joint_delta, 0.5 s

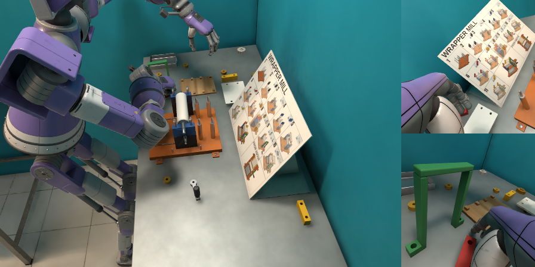R joints 65 1 -96 100 12 -66 82, 282 238 18, -16 27 -95, 86 51 -1, 72, tips 15 -12 123, 16 106 124, 6 44 74, -10 40 66. L joints 104 71 -82 124 72 -58 28, 463 200 234, 0 0 -100, -87 49 0, 52, tips 15 -13 124, 21 -80 125, 5 -81 125, -13 -81 122. Torso joints 467. Base. Camera 408 -871 878, 1 70 -71, 99 -9 -7

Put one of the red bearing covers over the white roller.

R501500500500500500500486t500510502i500492502m500500500r500500501 L500500500500500500500500t500501500i500500500m500500500r500500500 B500500500
